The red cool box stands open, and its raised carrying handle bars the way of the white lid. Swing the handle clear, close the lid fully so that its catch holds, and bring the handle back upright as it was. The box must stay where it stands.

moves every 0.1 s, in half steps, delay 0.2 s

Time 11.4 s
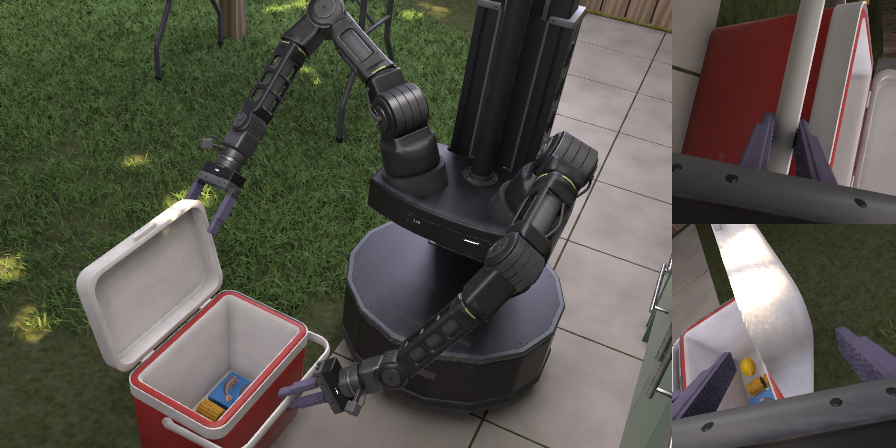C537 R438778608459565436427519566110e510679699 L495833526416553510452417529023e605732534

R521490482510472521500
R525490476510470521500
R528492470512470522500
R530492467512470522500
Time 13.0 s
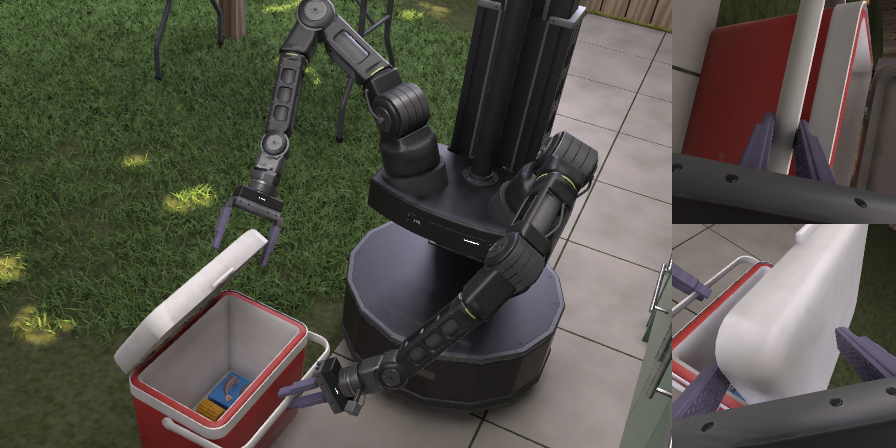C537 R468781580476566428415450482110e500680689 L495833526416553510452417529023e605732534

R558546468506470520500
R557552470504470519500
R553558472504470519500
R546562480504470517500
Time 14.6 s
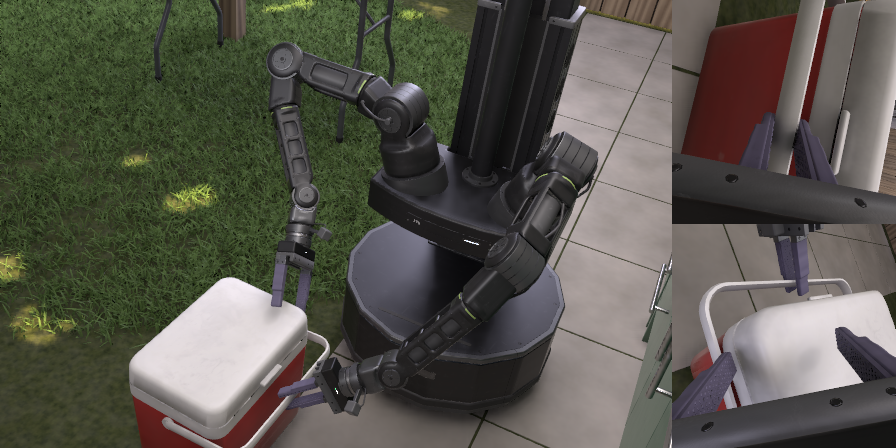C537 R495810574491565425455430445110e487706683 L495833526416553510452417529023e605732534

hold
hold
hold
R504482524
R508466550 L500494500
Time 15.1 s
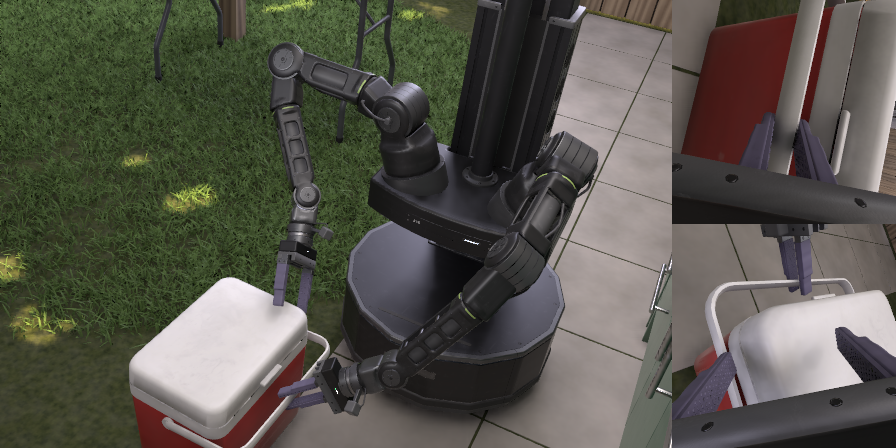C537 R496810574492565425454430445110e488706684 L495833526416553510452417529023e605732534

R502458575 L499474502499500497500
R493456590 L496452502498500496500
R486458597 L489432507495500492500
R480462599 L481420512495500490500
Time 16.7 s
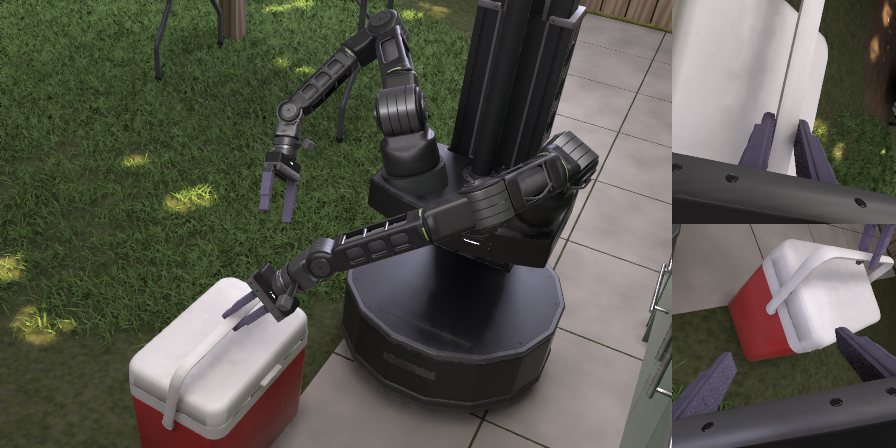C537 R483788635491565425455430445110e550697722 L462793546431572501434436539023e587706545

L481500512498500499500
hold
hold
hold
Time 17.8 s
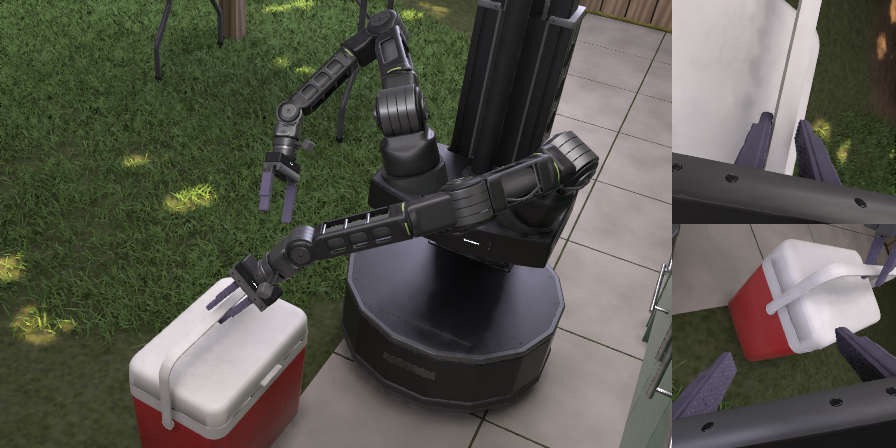C537 R483788635491565425455430445110e549697722 L455793550433574500432439540027e580712553

hold
hold
hold
L512488500500500500540
L531468500500500500540
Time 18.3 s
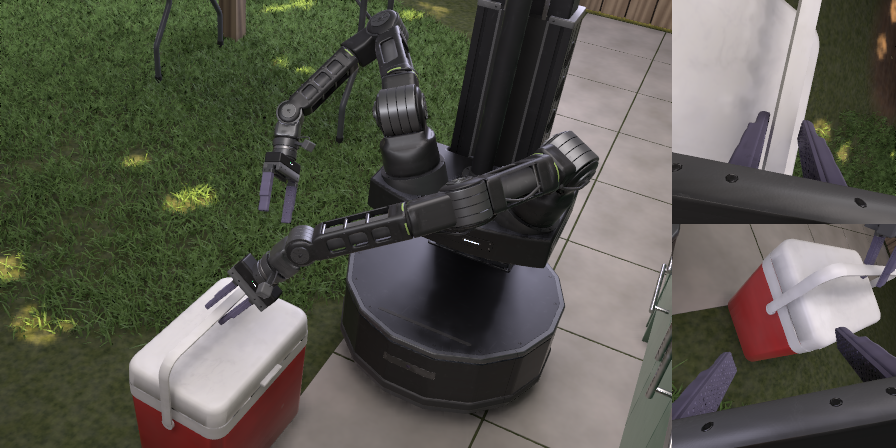C537 R483788635491565425455430445110e549697722 L455793550433574500432439540033e580712553

L549446501499500502540
L568432505500500500540e547392475
L581428506500500500540
L586428510501500498540
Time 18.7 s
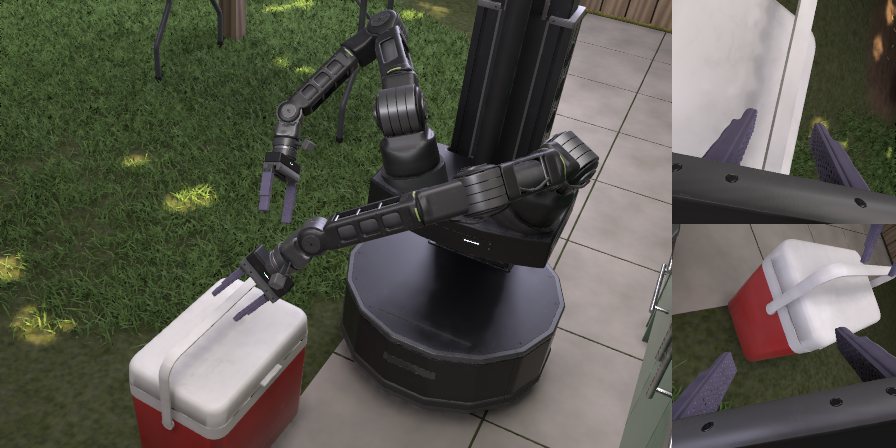C537 R483788635491565425455430445110e549697722 L465782550433574499432439540069e587695548

L584434513501500498532
L580442513
L559460511
L527482505
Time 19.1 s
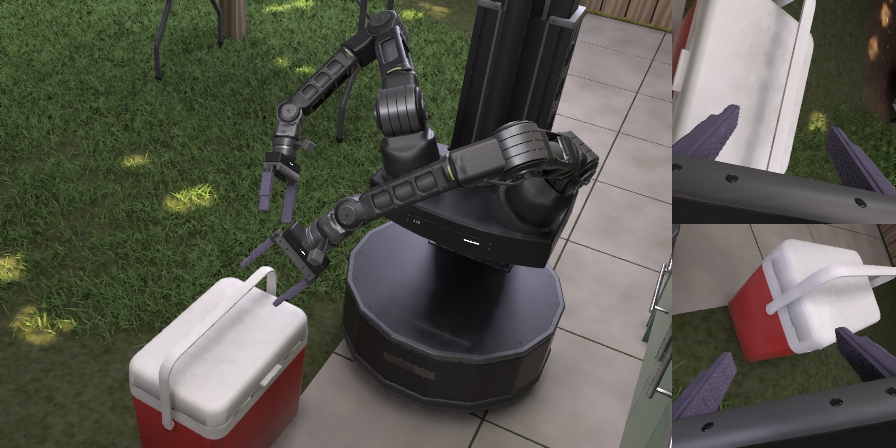C537 R483788635491565425455430445110e549697722 L483768552433574499432438540105e600672548

hold
L502500501
hold
hold
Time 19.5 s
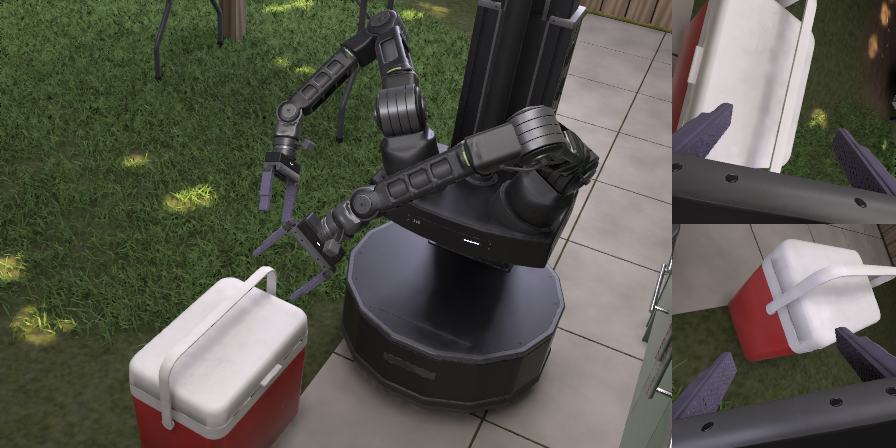C537 R483788635491565425455430445110e549697722 L487766553433574499432439540110e603669548

hold
hold
hold
hold
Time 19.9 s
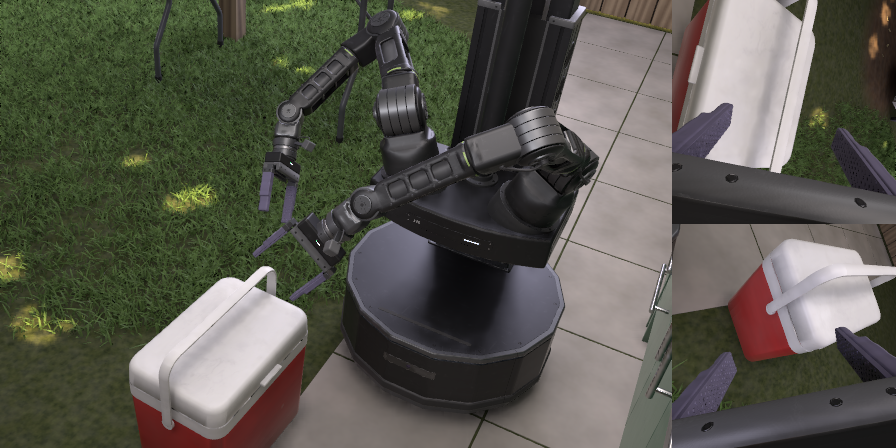C537 R483788635491565425455430445110e549697722 L487766553433574500432439540110e603669548

hold
hold
hold
hold
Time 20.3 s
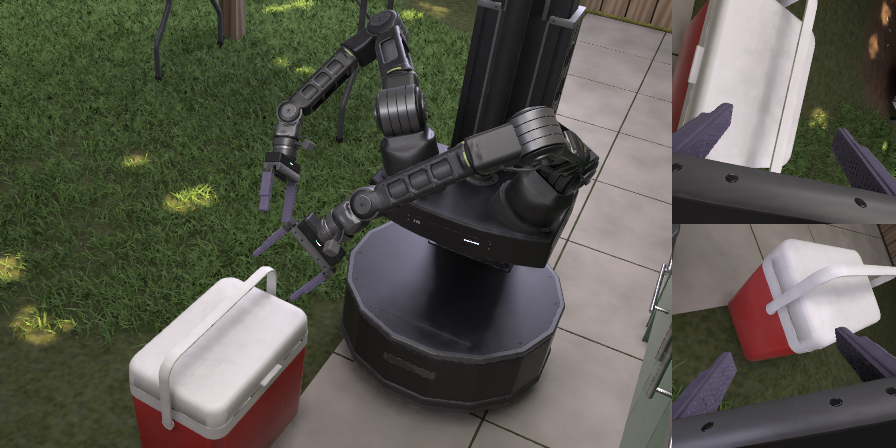C537 R483788635491565425455430445110e549697722 L487766553433574500432439540110e603669548

done
